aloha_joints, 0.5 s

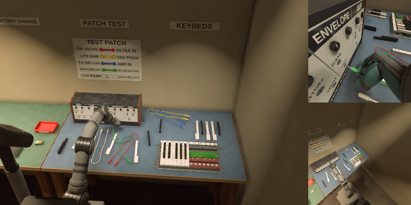R joints 10 34 11 67 -32 56 121, 652 -83 41, 56 25 -79, -8 -93 -35, 0, tips 14 30 90, 16 46 92, 5 39 52. Torso joints 378. Base. Camera -768 -441 1244, 81 6 -58, 7 -100 0
[0.179, 0.602, 0.188, 1.168, -0.550, 0.983, 2.105, 0.00, 0.014, 0.030, 0.090, 0.016, 0.046, 0.092, 0.005, 0.039, 0.052, 0.378, 0.000, 0.000, 0.000]

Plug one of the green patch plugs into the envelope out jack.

[0.178, 0.649, 0.194, 1.091, -0.541, 1.015, 2.070, 0.00, 0.016, 0.045, 0.081, 0.019, 0.032, 0.082, 0.005, 0.039, 0.052, 0.378, 0.000, 0.000, 0.000]
